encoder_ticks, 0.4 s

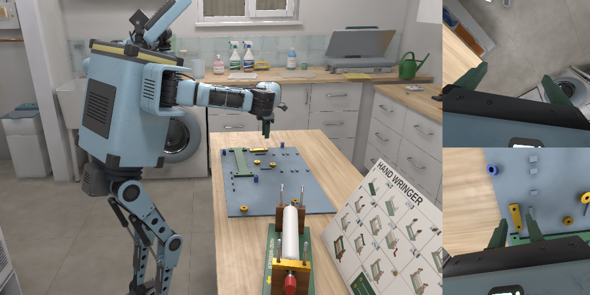R joints 96 45 -86 87 -98 85 76, 538 -284 97, 0 0 -100, -56 -83 0, 36. L joints 122 63 -79 117 -72 108 -122, 388 305 335, 0 1 -100, 0 100 1, 110. Torso joints 471. Base. Camera -684 -1320 689, 62 69 -38, 74 -67 -1
3139,2560,1066,3035,930,3013,2915,36,3440,2761,1152,3383,1224,3279,662,110,471,0,0,2048

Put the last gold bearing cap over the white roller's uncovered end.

3125,2547,1062,3021,919,2997,2916,36,3440,2761,1152,3383,1224,3279,662,110,471,0,0,2048
